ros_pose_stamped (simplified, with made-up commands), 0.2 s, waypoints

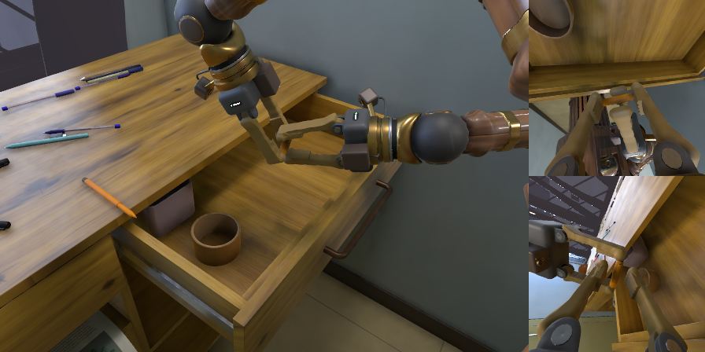R 459 328 201, 42 86 -28, 0 -31 -95, 30. L 465 348 205, -7 -48 -87, 91 -40 14, 46. Camera -9 454 522, 77 -14 -62, -16 -99 3
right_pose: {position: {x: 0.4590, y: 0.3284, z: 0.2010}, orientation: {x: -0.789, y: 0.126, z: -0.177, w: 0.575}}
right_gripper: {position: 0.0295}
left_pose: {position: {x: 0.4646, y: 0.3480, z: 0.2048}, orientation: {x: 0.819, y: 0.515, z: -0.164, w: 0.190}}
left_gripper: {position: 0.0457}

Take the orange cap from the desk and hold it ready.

right_pose: {position: {x: 0.4602, y: 0.3308, z: 0.2002}, orientation: {x: -0.789, y: 0.126, z: -0.177, w: 0.575}}
left_pose: {position: {x: 0.4647, y: 0.3479, z: 0.2048}, orientation: {x: 0.819, y: 0.515, z: -0.164, w: 0.190}}
left_gripper: {position: 0.0403}
